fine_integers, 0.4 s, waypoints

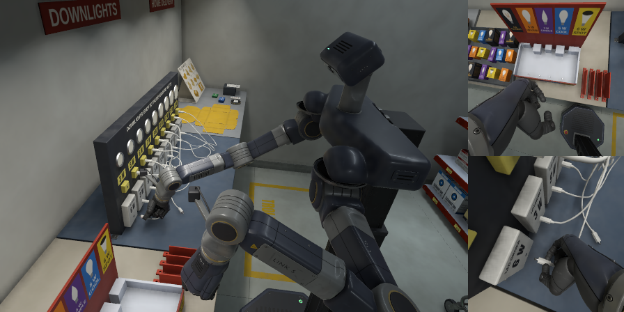R 668 -17 37, 45 48 -76, 0 -85 -53, 0, tips 17 36 106, 19 57 107, 7 45 62, -10 43 56, -22 42 51. L 356 385 300, -27 -51 -82, -69 -49 53, 11, tips 18 -29 106, 18 -66 107, 6 -44 74, -10 -40 66, -21 -39 60. Base. Camera 312 802 850, 4 -86 -50, -99 -9 8
66762,-1701,3660,-25207,1683,-5958,0,1708,3611,10550,1859,5653,10723,676,4522,6234,-1012,4262,5598,-2185,4171,5073,35559,38459,30037,22852,-10802,-419,1096,1788,-2876,10604,1769,-6558,10745,646,-4385,7427,-959,-3996,6586,-2138,-3920,5992,0,0,0

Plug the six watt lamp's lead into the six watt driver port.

67369,-1557,3488,-25208,1674,-5990,59,2209,6202,8646,2491,3149,8815,679,4440,6289,-1023,4284,5571,-2119,4087,5248,35579,38393,30052,22849,-10804,-415,1181,1823,-2857,10632,1721,-6579,10779,665,-4393,7385,-965,-4056,6638,-2053,-3915,5931,-25,-2,-5
